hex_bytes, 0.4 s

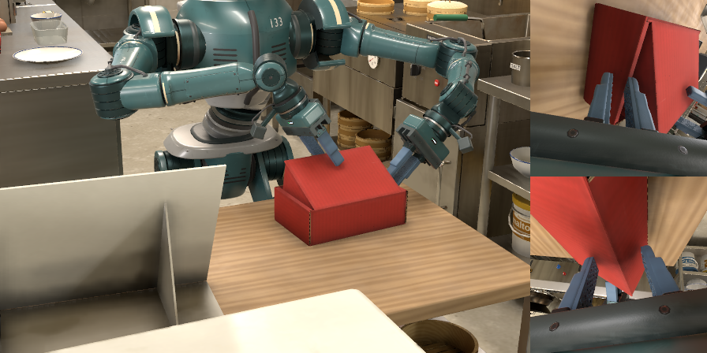R 124 560 1553, 55 83 4, -45 26 85, 51. L 254 609 1570, -65 67 -35, -59 -74 -31, 15. Base. Camera 680, 0 36 93, 100 0 0

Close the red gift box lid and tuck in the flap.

7F17357DF7F87FB7FCA3C8047C4840800800800DF6800800800
